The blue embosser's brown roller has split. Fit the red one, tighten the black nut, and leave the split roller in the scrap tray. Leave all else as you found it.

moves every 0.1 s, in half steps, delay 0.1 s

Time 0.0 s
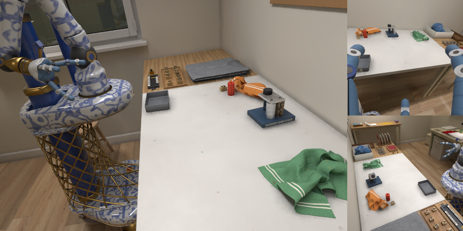C530 R400555434594526478470536412142t500418647i571541647m429541647e377471473

hold
R500494500
R500482500e500482500
R500464500e499464498
R500452500e501454502
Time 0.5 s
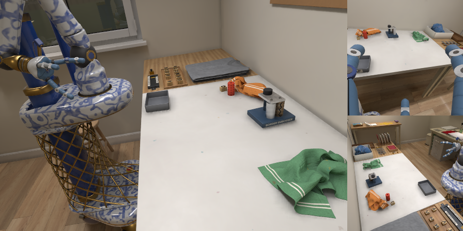C530 R400551434594526478470535412142t500418647i571541647m429541647e377467473

R500448500e504454507
R500450500e504456505
R500456500e500458500
R500462500e497458497
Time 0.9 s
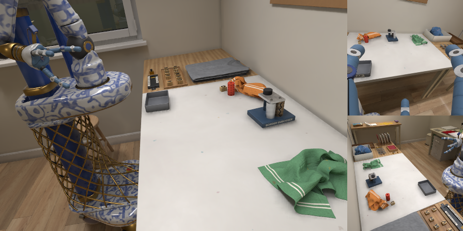C530 R400541434594526478470536412142t500418647i571541647m429541647e378457474

R500470500e492460488
R500484500e492476488
hold
hold
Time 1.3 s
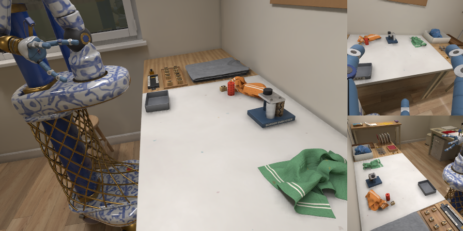C530 R400537434594526478470536412142t500418647i571541647m429541647e377452472

hold
hold
hold
B502496500
B505489500
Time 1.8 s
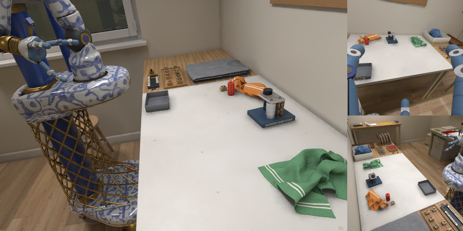C530 R400537434594526478470536412142t500418647i571541647m429541647e377452472

B509480500
R503500497 B513472500
B517464501
B520456501
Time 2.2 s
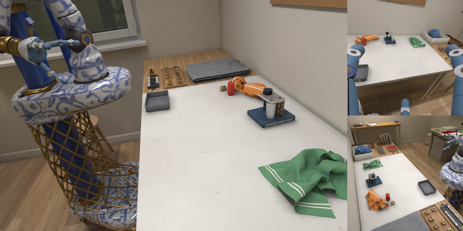C530 R405537426594526478470535412142t500418647i571541647m429541647e384452462

B523450501
B525445500
B527441500
B528438501
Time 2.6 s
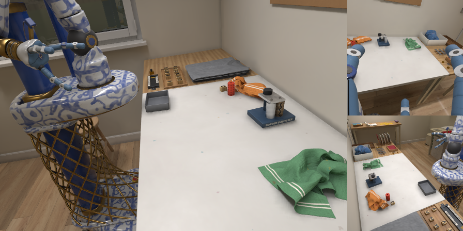C530 R420537402594526478470535412142t500418647i571541647m429541647e397452440

B529436501
B530435501
B530435501
B529437501
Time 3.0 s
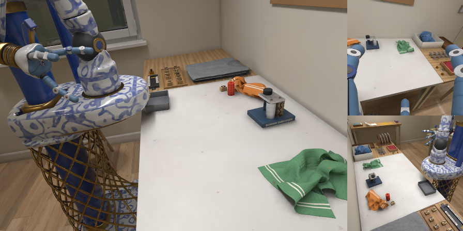C530 R434537380594526479470536411142t500418647i571541647m429541647e412452415

B527441500
B525445500
B523449501
B521455501
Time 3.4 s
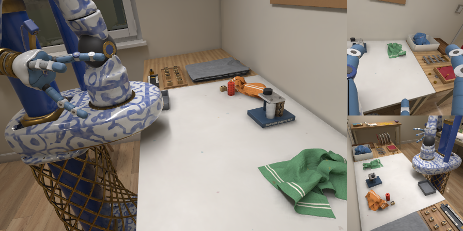C530 R448537356594526479470536411142t500418647i571541647m429541647e426452392

B517463501
B513471500
B510479500
B506487500
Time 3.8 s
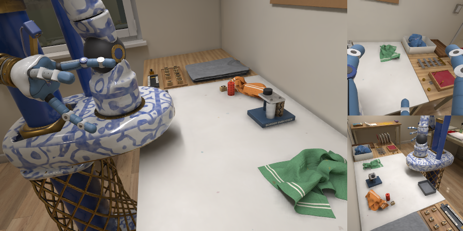C530 R457537343594526479470536411142t500418647i571541647m429541647e434452380

hold
hold
hold
hold
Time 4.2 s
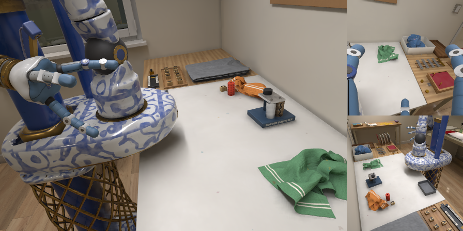C530 R458537341594526479470536411142t500418647i571541647m429541647e434452379

hold
hold
hold
hold
hold
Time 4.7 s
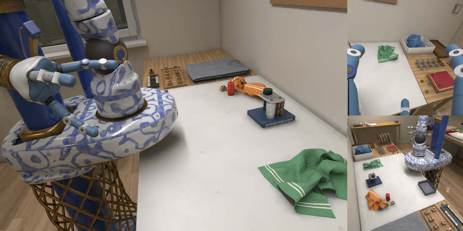C530 R458537341594526479470536411142t500418647i571541647m429541647e434452379

R504502501501496502500
R511508501501492504500
R518512503501488508500
R522518503501484510500
R529522505500478513500
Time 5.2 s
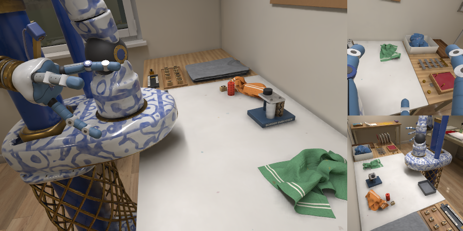C530 R461539341594530486475535410142t500418647i571541647m429541647e436452378

R533526506501474515500e520500485
R539528509500468519500e527500485
R542532512499464521500e530500488
R544536513495460523500e530500490
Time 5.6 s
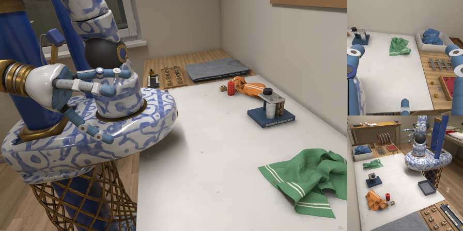C530 R469546344590543508493532406142t500418647i571541647m429541647e440452375

R545540515493458525500e533500491
R547540516490454526500e537498492
R550540517485450526500e541498495
R552542517483448526500e542500499
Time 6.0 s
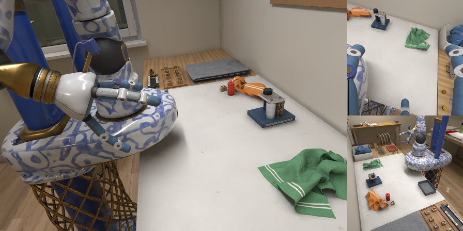C530 R478554348576558529516527405142t500418647i571541647m429541647e448452373

R553540514479446526500e545500502
R555538514476444523500e547500508
R560536516471442522500e546500512
R566534516468440519500e546500519
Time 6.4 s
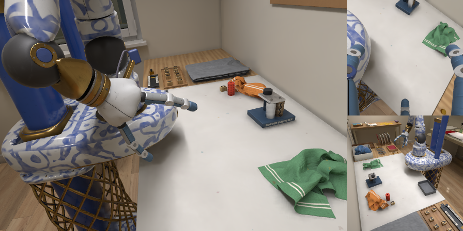C530 R488563352549575545549519415142t500418647i571541647m429541647e458453374

R573530518466440513500e545500523
R578526521465440509500e543500528
R586520527461438504500e538498534
R591516534462438500500e535498537
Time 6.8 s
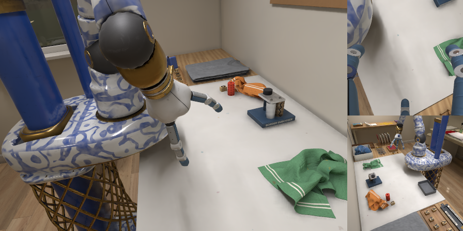C530 R503570356522589540581507441142t500418647i571541647m429541647e467453379

R596510542463438495500e532500540
R600506554465440490500e527500544
R601500566468442485500e521500546
R601496579469444483500e517500545
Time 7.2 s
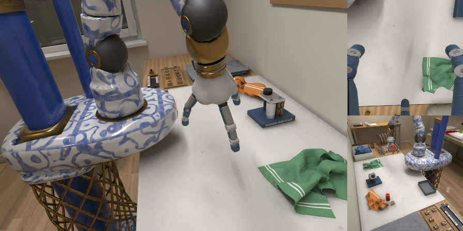C530 R523573365511597522598492483142t500418647i571541647m429541647e474453388

R594492589473446481500e512500544
R587490598477448480500e507500542
R578486603480450477500e503500541
R569484608484452478500e498498539
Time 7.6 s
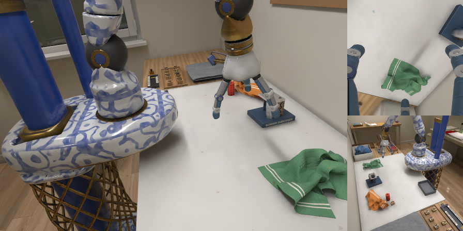C530 R545571387520598507593478529142t500418647i571541647m429541647e476453397

R557482610489456478500e497500535
R547482607491460478500e493500532
R535482600493464479500e492498526
R526482593494470483500e492498521
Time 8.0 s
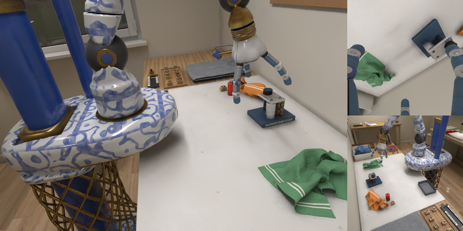C530 R554568407531595507578470554142t500418647i571541647m429541647e475453404

R518484580498474486500e494500519
R513488567498478488500
R508490552499484490500
R506492538499488492500
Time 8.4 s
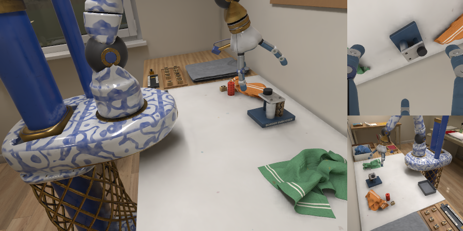C530 R558565423539592511564465568142t500418647i571541647m429541647e474453408

R502494520
hold
hold
R500500500
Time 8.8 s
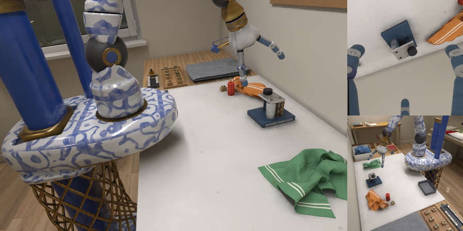C530 R559564427541590512560463571142t500418647i571541647m429541647e474453408

R501500502505510503500t500506500i495497500m505497500
R503500503510524505500t500512500i490494500m510494500
R508500504518544511500t500511500i490494500m510494500
R510500505524562515500t500509499i491495499m509495499
